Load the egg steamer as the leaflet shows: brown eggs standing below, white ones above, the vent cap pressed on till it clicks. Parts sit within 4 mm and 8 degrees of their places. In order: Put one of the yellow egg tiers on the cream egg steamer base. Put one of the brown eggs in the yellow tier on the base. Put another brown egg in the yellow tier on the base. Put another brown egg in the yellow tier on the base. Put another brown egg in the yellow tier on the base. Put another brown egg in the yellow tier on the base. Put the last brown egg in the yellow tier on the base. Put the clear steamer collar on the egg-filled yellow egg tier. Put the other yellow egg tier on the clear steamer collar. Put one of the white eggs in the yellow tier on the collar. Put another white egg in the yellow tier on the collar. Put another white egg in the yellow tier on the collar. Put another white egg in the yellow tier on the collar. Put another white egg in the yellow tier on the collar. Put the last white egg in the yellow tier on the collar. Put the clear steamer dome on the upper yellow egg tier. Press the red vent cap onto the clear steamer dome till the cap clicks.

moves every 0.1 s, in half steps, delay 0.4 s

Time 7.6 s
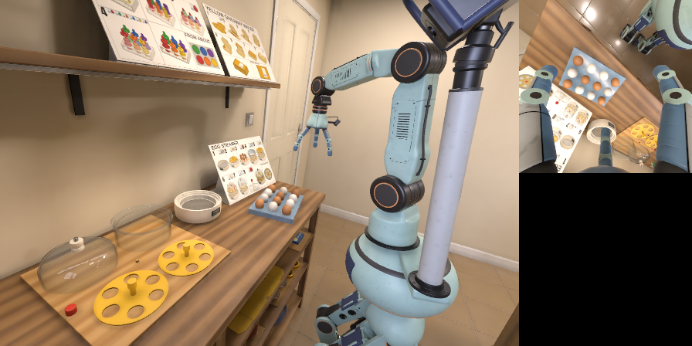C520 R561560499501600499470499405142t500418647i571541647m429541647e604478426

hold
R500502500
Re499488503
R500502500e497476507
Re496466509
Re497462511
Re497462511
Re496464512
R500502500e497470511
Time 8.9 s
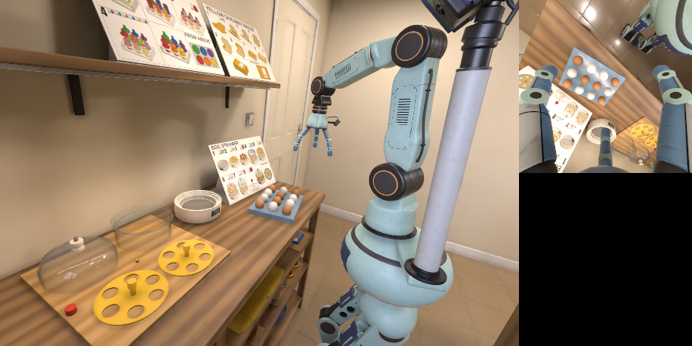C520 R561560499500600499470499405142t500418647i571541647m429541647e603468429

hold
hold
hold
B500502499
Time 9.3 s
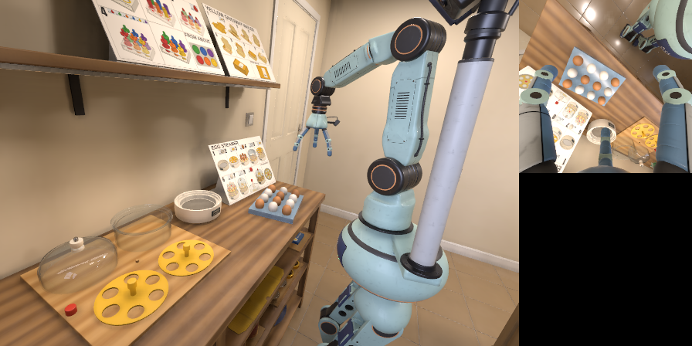C520 R561560499501600499470499405142t500418647i571541647m429541647e602465430

B501506497
B502511494
B504516491
B505522489
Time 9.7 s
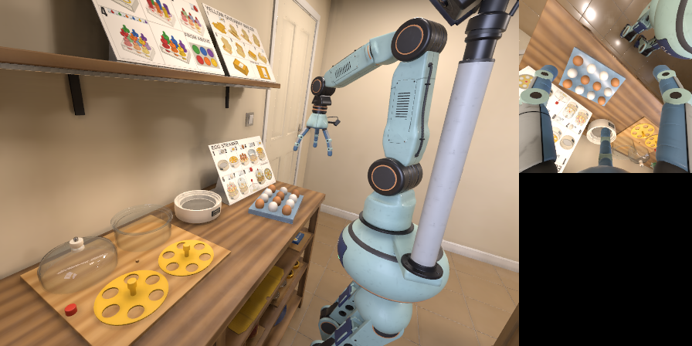C520 R561560499501600499470499405142t500418647i571541647m429541647e602465430

B505526487
B505529484
B506531483
B507534482
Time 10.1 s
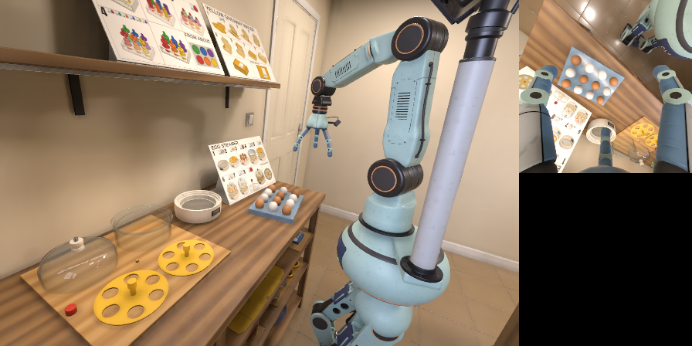C520 R560560496500600499468499405142t500418647i571541647m429541647e600465426

B507536481
B507536480
B508536480
B508535481
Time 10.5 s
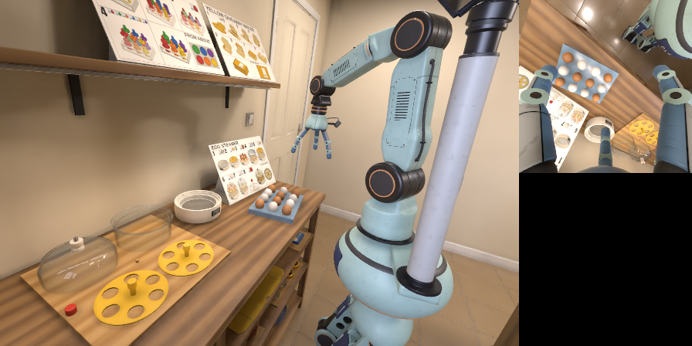C520 R558560487500600499464499407142t500418647i571541647m429541647e594465416

B507533482
B506530484
B505527486
B504524487
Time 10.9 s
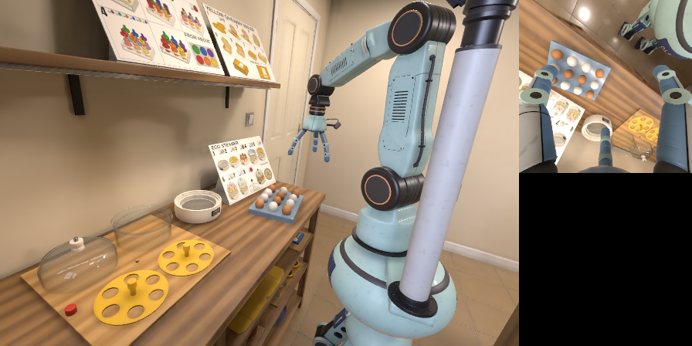C520 R553560476500600499458499409142t500418647i571541647m429541647e585465403

R501500502 B503520489
B503515492
B502509495
hold
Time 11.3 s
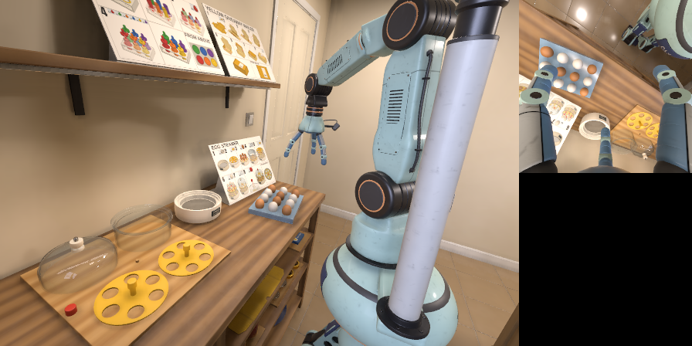C520 R549560467500600499454499411142t500418647i571541647m429541647e577465392

hold
hold
hold
hold
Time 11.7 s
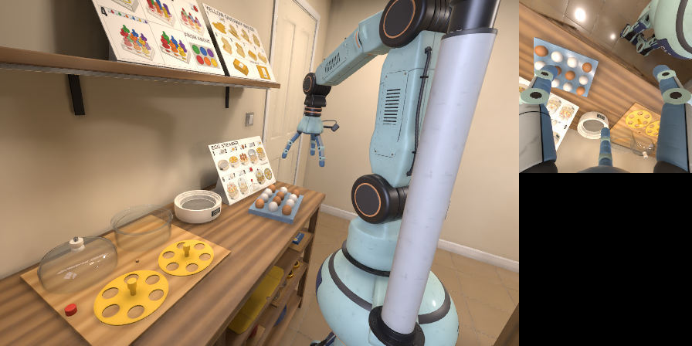C520 R546560462500600499452500412142t500418647i571541647m429541647e573465386

R481506488500502500500t500511500i491495500m509495500
R459514476500504500500t500512500i490494500m510494500
R435520462500506500500t500511499i491495499m509495499
R420524453500506500500t500507499i491495499m509495499
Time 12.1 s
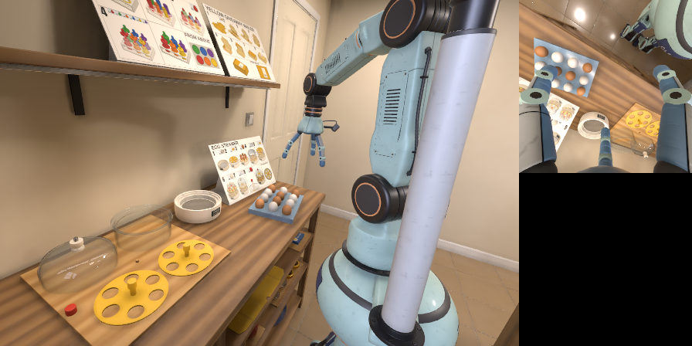C520 R547560463500600499452499412142t500418647i571541647m429541647e573465387

R411528446499508503500t500506500i490495500m510495500
R407528447499508503500t500505500i489494500m511494500
R407528447499508503500t500506500i489494500m511494500
R405530443499508503500t500507500i490494500m510494500
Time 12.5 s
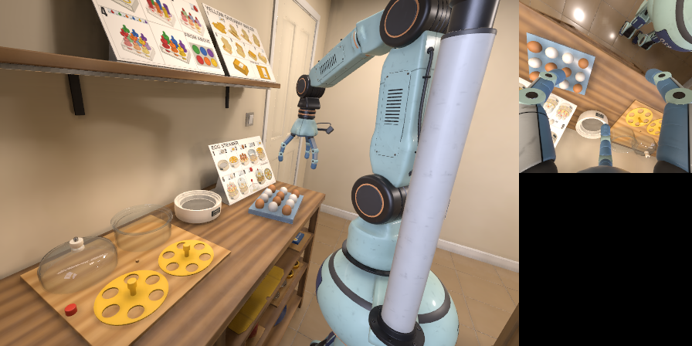C520 R539563458501600499449500414124t500430647i561535647m439535647e573465386

R406530445499508503500t500508500i490494500m510494500
R407528447499510503500t500508500i490494500m510494500
R406530445499510503500t500509500i490494500m510494500
R405530443498508501500t500509500i490494500m510494500
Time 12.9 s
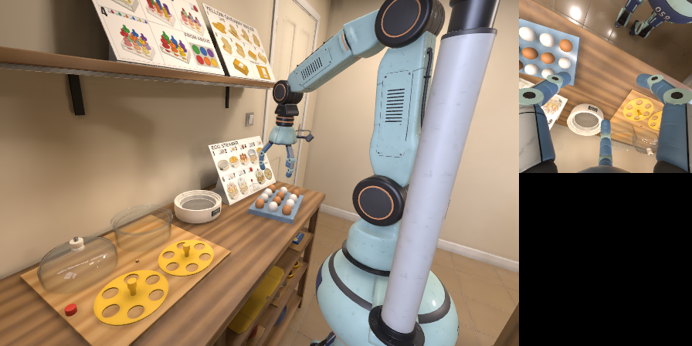C520 R519569446501600500444500417100t500438646i548528647m452528647e570465389

R406528445497508502500t500511500i490494500m510494500
R406528445498508504500t500512500i490494500m510494500
R406532445499508503500t500512500i496497500m504497500
R406536445499508503500t500512500i496497500m504497500
